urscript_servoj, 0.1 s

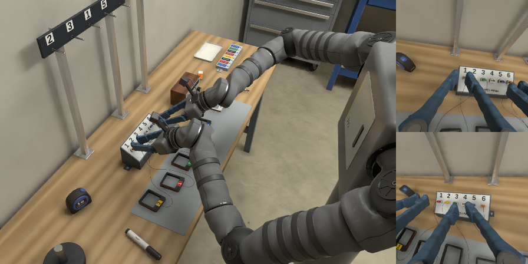R joints 59 47 -84 109 29 -63 -87, 649 -171 135, 80 16 -58, 17 -99 -3, 15. L joints 40 7 -57 87 18 -77 -107, 683 -49 131, 81 -17 -56, -19 -98 1, 15. Camera 321 673 960, 16 -70 -70, -96 -27 5
servoj([1.0334, 0.8192, -1.4714, 1.8981, 0.5132, -1.1004, -1.5161]) # right
rq_move(224) # right
servoj([0.7032, 0.1280, -0.9936, 1.5267, 0.3103, -1.3408, -1.8605]) # left
rq_move(224) # left

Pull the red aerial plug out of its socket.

servoj([1.0600, 0.7713, -1.4825, 1.8563, 0.6040, -1.1683, -1.5325]) # right
servoj([0.7368, 0.0334, -0.9829, 1.3973, 0.3219, -1.3909, -1.8362]) # left
